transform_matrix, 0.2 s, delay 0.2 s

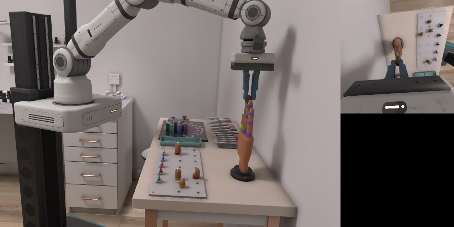R 748 -41 235, 2 0 -100, -93 -36 -1, 10. Base. Camera 872 -884 361, -39 89 -22, 91 41 3
matrix: 0.357 -0.934 0.015 0.748 -0.934 -0.357 -0.002 -0.041 0.007 -0.014 -1.000 0.235; gripper: 0.010
base: 0.000 0.000 0.000

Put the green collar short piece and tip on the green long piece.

matrix: 0.357 -0.934 -0.003 0.748 -0.934 -0.357 0.004 -0.041 -0.005 0.001 -1.000 0.235; gripper: 0.022
